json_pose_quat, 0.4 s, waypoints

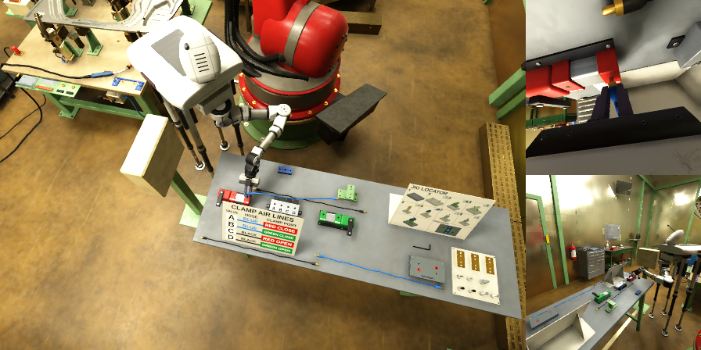R 641 -185 82, 38 -59 -71, 84 55 -1, 14. Base. Camera 1109 -469 1615, -30 26 -92, 69 73 -2
{"arm": {"position": [0.641, -0.185, 0.082], "rotation": [0.334, 0.438, 0.814, -0.185], "gripper": 0.014}, "base": [0.000, 0.000, 0.000]}

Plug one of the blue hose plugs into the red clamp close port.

{"arm": {"position": [0.641, -0.185, 0.062], "rotation": [0.334, 0.438, 0.814, -0.184], "gripper": 0.000}}
